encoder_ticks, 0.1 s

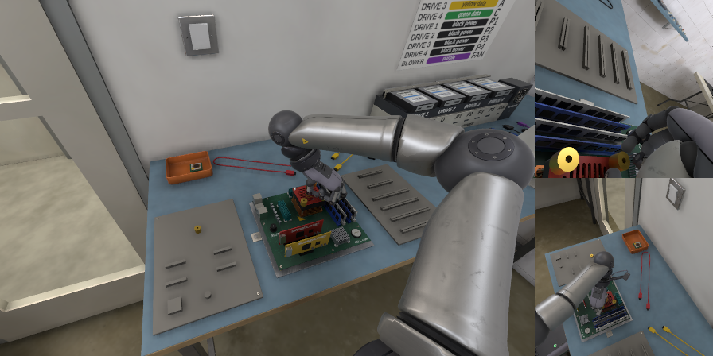R joints 144 56 32 100 107 113 -13, 391 -351 58, 0 0 -100, -79 -62 0, 11, tips 14 23 91, 14 56 92, 5 36 62, -8 34 55. Torso joints 650. Base. Head -30 42. Camera 123 -44 474, 64 -37 -67, -50 -87 0
3684,2686,2409,3183,3271,3338,1901,11,14,23,91,14,56,92,5,36,62,-8,34,55,650,0,0,2048,1706,2525

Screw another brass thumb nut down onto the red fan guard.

3778,2765,2385,3351,3061,3293,1615,11,14,23,91,14,56,91,5,36,61,-8,34,55,650,0,0,2048,1705,2525
